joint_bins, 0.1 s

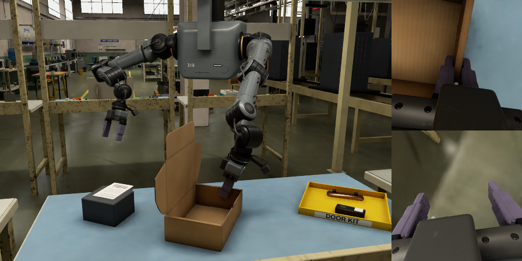R joints 24 68 -41 128 -84 -44 158, 376 -353 131, 32 -13 -94, -39 -92 0, 94. L joints 75 8 -136 15 -41 57 36, 661 249 57, -1 -34 -94, -100 2 1, 13. Torso joints 506. Base. Camera 1676 500 513, -92 -32 -23, -33 95 0

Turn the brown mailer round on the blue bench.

128 128 128 128 128 128 128 255 129 133 151 136 111 109 113 23 128 128 128 128
